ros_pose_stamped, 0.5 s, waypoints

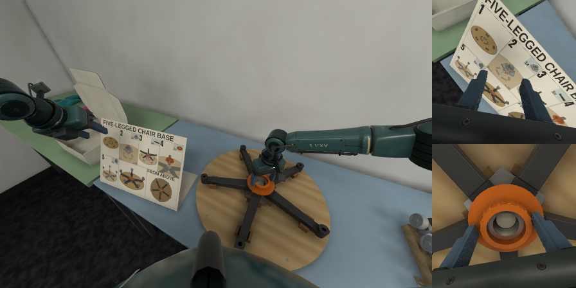R 466 -207 84, 1 1 -100, -26 97 1, 79. L 512 379 307, 61 0 -79, 19 -97 15, 48. Base. Camera 114 -3 579, 77 -3 -64, -4 -100 0
right_pose: {position: {x: 0.4657, y: -0.2069, z: 0.0844}, orientation: {x: -0.130, y: 0.992, z: 0.006, w: 0.004}}
right_gripper: {position: 0.0788}
left_pose: {position: {x: 0.5117, y: 0.3788, z: 0.3070}, orientation: {x: 0.940, y: 0.114, z: 0.319, w: 0.041}}
left_gripper: {position: 0.0484}
base: {forward: 0.0000, left: 0.0000, turn_left: 0.000}

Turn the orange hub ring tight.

right_pose: {position: {x: 0.4658, y: -0.2066, z: 0.0845}, orientation: {x: -0.333, y: 0.943, z: 0.004, w: 0.002}}
left_pose: {position: {x: 0.5117, y: 0.3789, z: 0.3066}, orientation: {x: 0.940, y: 0.114, z: 0.319, w: 0.041}}
base: {forward: 0.0000, left: 0.0001, turn_left: 0.000}
